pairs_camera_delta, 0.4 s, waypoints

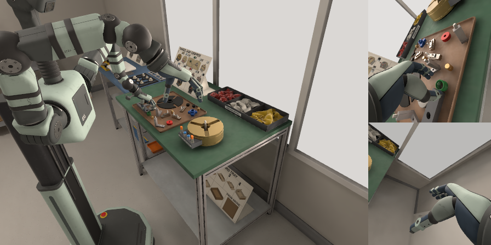R -6 -71 671, 7 84 54, 100 -9 1, 81, tips 13 -10 103, 18 89 104, 3 89 105, -11 90 102. L -227 -86 1478, 7 84 54, -100 9 -1, 40, tips 12 -13 104, 20 -65 105, 5 -66 105, -8 -34 56. Base. Camera 762, -7 -84 -54

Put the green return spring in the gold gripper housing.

L: position x=+1 y=+22 z=+14 rotation rx=-0.3 ry=-0.6 rz=+0.3 grip=+1 thumb thumb_x=+0 thumb_y=+0 thumb_z=+0 index index_x=+0 index_y=+0 index_z=+0 middle middle_x=+0 middle_y=+0 middle_z=+0 ring ring_x=+0 ring_y=+0 ring_z=+0 | base forward=+0 left=+0 turn_left=+0.0
